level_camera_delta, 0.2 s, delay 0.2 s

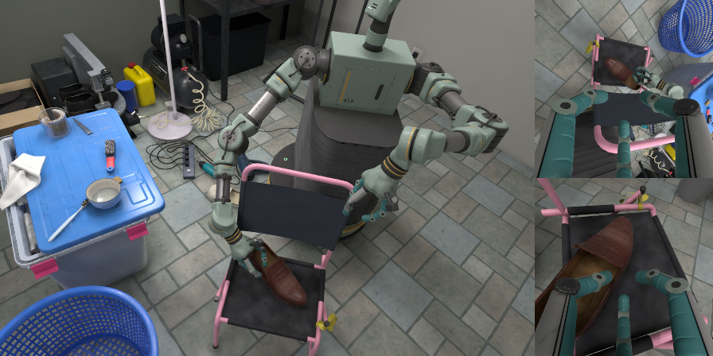R 92 1118 580, 60 72 -35, -69 25 -68, 38, tips 0 -28 147, 23 14 146, -23 13 147. L 317 699 553, -31 95 -8, -82 -31 -48, 53, tips 0 34 146, 30 -17 146, -30 -17 147. Camera 1418, 8 73 68, 99 -11 0

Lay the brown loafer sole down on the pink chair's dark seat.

R506532506501504497501t500500500i500500500m500500500 L500500500500500500501t500500500i499500500m501501500
